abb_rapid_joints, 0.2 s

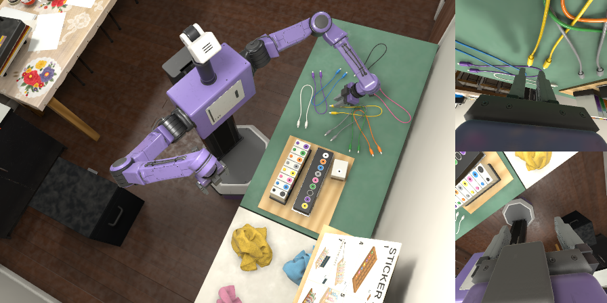R joints 152 61 63 111 -2 -136 99, 387 -268 1209, 0 0 -100, 0 -100 0, 94. L joints 115 72 39 85 -20 -108 -104, 391 435 875, -43 -36 -83, 65 -76 0, 25. Torso joints 749. Base. Camera 852 -337 2490, -37 13 -92, 66 73 -17
T_ROB_R: MoveAbsJ [152.1,60.9,62.9,110.5,-2.2,-136.2,99.3], vmax, fine, tool0;
T_ROB_R: g_MoveTo 94.0;
T_ROB_L: MoveAbsJ [115.2,72.3,38.8,84.7,-20.3,-108.1,-104.2], vmax, fine, tool0;
T_ROB_L: g_MoveTo 25.1;
Set_torso [748.8];
Set_base [0.0,0.0,0.0];

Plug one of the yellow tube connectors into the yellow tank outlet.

T_ROB_R: MoveAbsJ [152.1,60.8,62.9,110.5,-2.2,-136.2,99.3], vmax, fine, tool0;
T_ROB_L: MoveAbsJ [112.4,71.5,38.8,83.6,-21.3,-105.1,-107.2], vmax, fine, tool0;
